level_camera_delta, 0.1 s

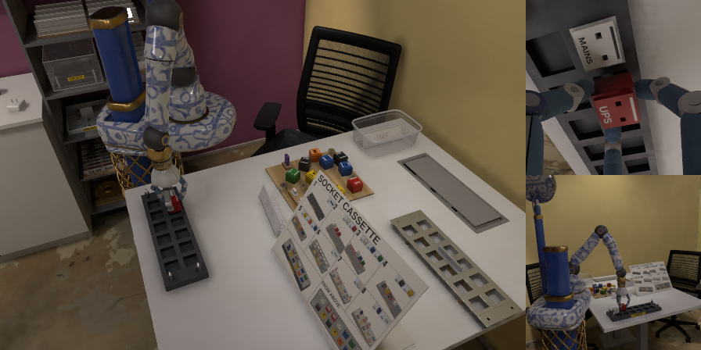R -313 895 947, 1 100 0, 93 -1 -38, 43, tips 0 -29 147, 25 15 146, -26 14 146. Base. Camera 962, -1 64 77, 100 2 0

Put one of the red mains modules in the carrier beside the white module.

R500500499500500500485t500512495i486490494m513490495 B500500500
